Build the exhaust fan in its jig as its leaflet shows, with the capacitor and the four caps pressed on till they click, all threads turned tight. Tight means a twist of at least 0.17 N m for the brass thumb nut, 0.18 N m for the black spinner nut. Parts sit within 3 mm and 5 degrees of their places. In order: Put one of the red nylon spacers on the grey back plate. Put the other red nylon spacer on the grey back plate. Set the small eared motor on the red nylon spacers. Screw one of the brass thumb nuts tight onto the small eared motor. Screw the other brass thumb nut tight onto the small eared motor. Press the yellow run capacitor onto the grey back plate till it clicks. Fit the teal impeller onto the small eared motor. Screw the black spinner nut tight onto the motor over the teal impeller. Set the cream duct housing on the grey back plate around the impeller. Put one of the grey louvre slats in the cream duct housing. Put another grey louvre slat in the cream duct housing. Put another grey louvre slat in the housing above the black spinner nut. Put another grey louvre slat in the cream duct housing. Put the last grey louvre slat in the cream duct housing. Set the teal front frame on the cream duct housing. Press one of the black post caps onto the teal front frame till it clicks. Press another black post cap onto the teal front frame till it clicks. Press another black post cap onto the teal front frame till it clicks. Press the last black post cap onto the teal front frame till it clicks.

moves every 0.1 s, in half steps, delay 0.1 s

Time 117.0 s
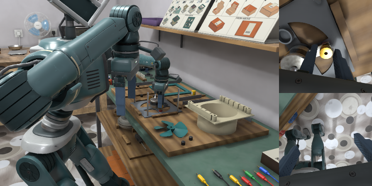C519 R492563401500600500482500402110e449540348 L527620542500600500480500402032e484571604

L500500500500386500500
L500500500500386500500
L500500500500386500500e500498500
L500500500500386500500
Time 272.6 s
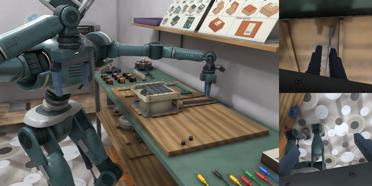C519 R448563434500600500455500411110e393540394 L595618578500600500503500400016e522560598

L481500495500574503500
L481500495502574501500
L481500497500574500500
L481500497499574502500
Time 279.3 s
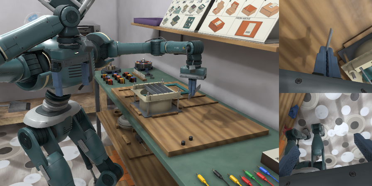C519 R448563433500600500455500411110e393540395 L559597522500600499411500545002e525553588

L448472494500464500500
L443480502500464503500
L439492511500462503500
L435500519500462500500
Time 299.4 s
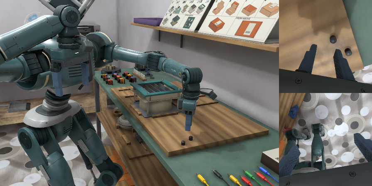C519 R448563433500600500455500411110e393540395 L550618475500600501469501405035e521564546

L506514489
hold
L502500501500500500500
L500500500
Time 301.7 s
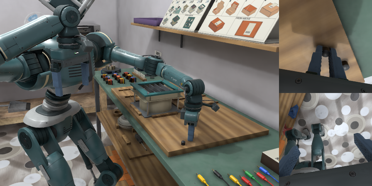C519 R448563434500600500455500411110e393540395 L552627472500600500468500405015e517568539

L497464526
L492452553
L488450581
L485450597
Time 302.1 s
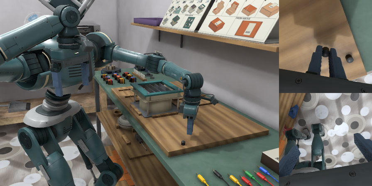C519 R448563433500600500455500411110e393540395 L551621478501600500467500405015e521566548

L482450600
L482448600
L482448600
L482450600
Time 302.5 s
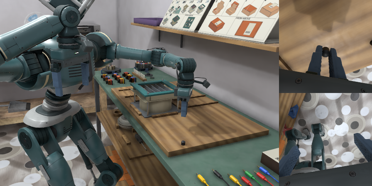C519 R448563434500600500455500411110e393540394 L547610499501600499467500405015e526563571

L484450601
L484450601
L483450602
L481458604
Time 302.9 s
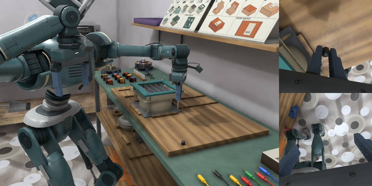C519 R448563434500600500455500411110e393540394 L544600520501600500467500406015e524559591

L483466605
L482478610
L482486612
L481490611
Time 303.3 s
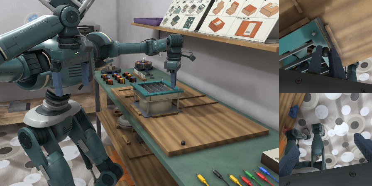C519 R448563433500600500455500411110e393540394 L540592542501600500467500406015e516557611

L481490611
L481490611
L482490610
L483492602
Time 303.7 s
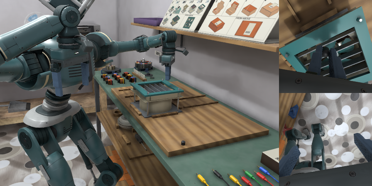C519 R448563434500600500455500411110e393540394 L536590565501600500467500406015e501555630

L484496591
L489502566
L494510542
L496510520
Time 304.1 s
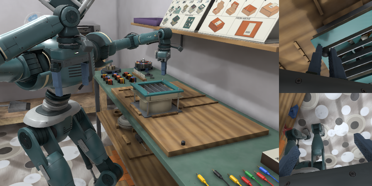C519 R448563434500600500455500411110e393540395 L533590584500600499467500406015e486553641

L499504507
hold
hold
hold
L500506500
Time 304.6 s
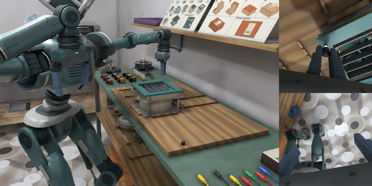C519 R448563434500600500455500411110e393540395 L532591587500600500467500406015e484552642

L500512500503500500500
L498516499
L498516499
L499512502
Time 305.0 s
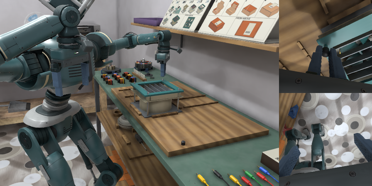C519 R448563434500600500455500411110e393540395 L532593587500600501467501406015e484552642

L499508502
hold
hold
hold
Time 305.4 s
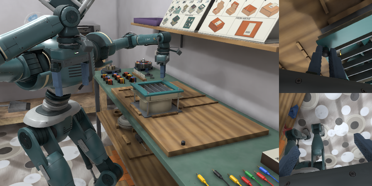C519 R448563434500600500455500411110e393540395 L532595587500600501467501406015e484552642

L500502500
hold
L500506500
L500508500
L500510500
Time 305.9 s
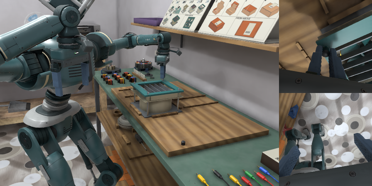C519 R448563434500600500455500411110e393540395 L532596587500600501467501406015e483552642

L501510498
L500512500
L500512500
L500508500
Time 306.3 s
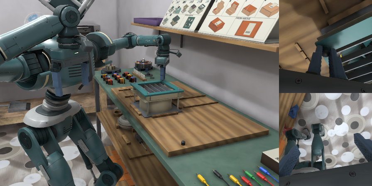C519 R448563434500600500455500411110e393540395 L532598587500600501467501406015e483552642

L500504500
L500500500
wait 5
L500508500
L500516500
L500522500
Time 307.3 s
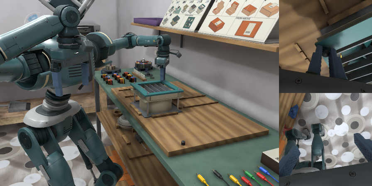C519 R448563433500600500455500411110e393540395 L532598586500600501467501406015e483552643

L502524501
L502524501
hold
L502516501
L502508501
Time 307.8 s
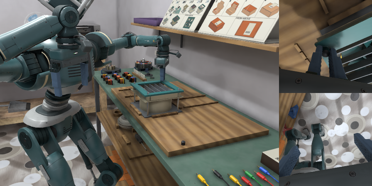C519 R448563433501600500455501411110e393540394 L532599586501600501467501405015e483552643

L502506501
L502506501500500500500
hold
hold
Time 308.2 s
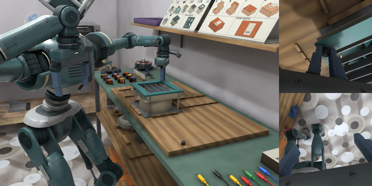C519 R448563433500600500455500411110e393540395 L532599586500600500467501406015e483552643

L502502501
L502498501
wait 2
L502498501500500500511
hold
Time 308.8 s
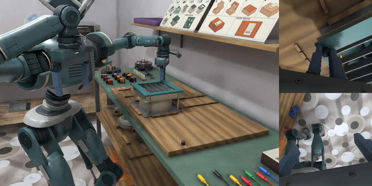C519 R448563434500600500455500411110e393540395 L532598586500600500467500406015e483552643

hold
hold
L500498497
L500482497
L500466497
